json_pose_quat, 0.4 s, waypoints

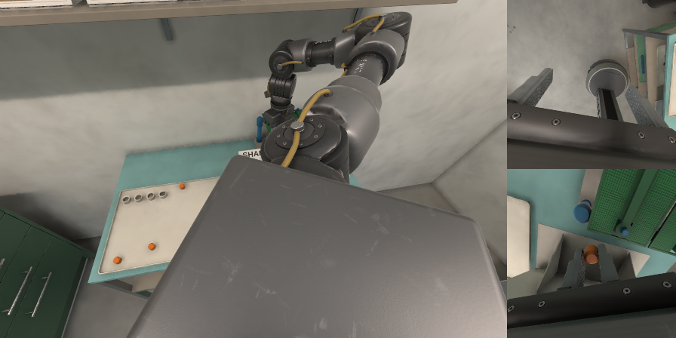R 198 -676 225, 0 0 -100, -49 -87 0, 20. L 529 331 391, 0 0 -100, 0 -100 0, 110. Base. Head -70 51. Camera 76 -72 759, 22 -59 -78, -94 -34 0
{"right": {"position": [0.198, -0.676, 0.225], "rotation": [0.002, -0.967, 0.256, 0.001], "gripper": 0.020}, "left": {"position": [0.529, 0.331, 0.391], "rotation": [0.000, 1.000, 0.000, 0.000], "gripper": 0.110}, "base": [0.000, 0.000, 0.000], "head": [-1.221, 0.888]}

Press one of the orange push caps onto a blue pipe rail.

{"right": {"position": [0.114, -0.764, 0.248], "rotation": [0.000, -0.967, 0.256, 0.000], "gripper": 0.000}, "left": {"position": [0.529, 0.332, 0.391]}, "head": [-1.220, 0.888]}
